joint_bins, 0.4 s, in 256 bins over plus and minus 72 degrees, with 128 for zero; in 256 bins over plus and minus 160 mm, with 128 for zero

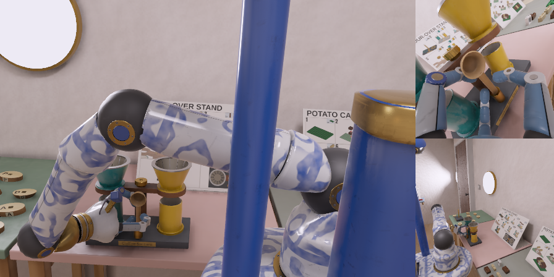R joints -90 70 -11 81 -50 91 -59, 316 364 82, 77 -61 -17, -42 -29 -86, 31, tips 0 -23 133, 21 12 133, -20 12 132. Torso joints 542. Base. Camera -491 204 537, 95 1 -30, 2 -100 5

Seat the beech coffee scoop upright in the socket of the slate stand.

122 128 131 114 131 142 121 97 128 119 131 135 132 131 120 132 131 128 128 128 128
